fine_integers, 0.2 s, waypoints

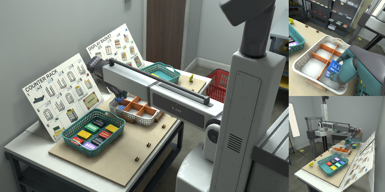R 724 -143 115, 13 -30 -94, -98 -20 -7, 14, tips 16 22 122, 15 70 123, 7 32 70, -8 29 64, -17 31 57. Base. Camera -341 934 1139, 53 -63 -56, -76 -65 1
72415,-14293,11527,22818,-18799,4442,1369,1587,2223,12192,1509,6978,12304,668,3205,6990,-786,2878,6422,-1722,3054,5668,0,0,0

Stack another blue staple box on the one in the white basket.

72340,-14447,10644,22508,-18427,4530,45,1730,3861,11756,1761,5286,12008,662,3198,6967,-811,2908,6290,-1664,3080,5775,0,1,0
